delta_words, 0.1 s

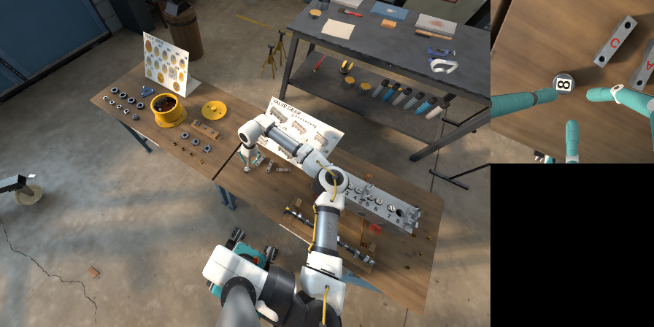R 20 915 445, 1 100 -1, 83 -2 -56, 38, tips 0 -25 200, 21 13 200, -22 13 200. Base. Camera 1014, 0 90 44, 100 0 0

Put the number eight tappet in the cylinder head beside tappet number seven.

R left 14 down 19 away 5 tipaway 1 close 1t500500500i500500500m501500500 B500500500
